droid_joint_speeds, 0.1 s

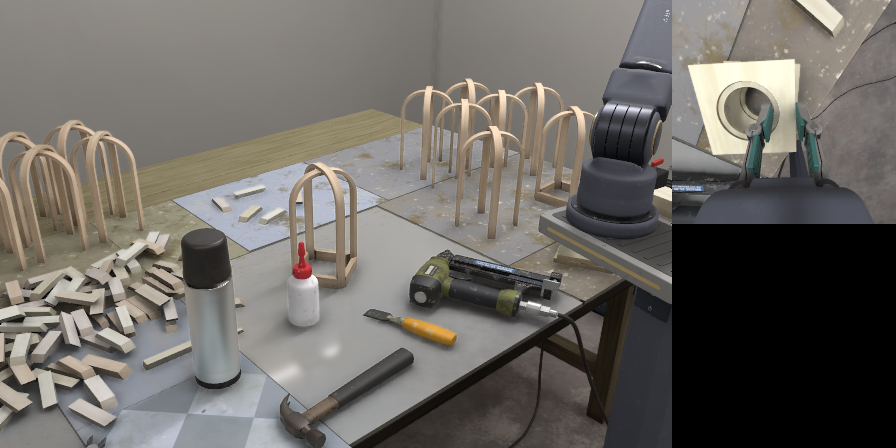R joints 61 51 9 123 23 -11 147, 352 -314 85, 20 -22 -96, -74 -67 0, 29. Camera -546 820 736, 80 -42 -44, -47 -88 -1

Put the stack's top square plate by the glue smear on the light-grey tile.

[-0.37, -0.31, 0.13, 0.43, 0.11, -0.10, -0.06, 0.99]
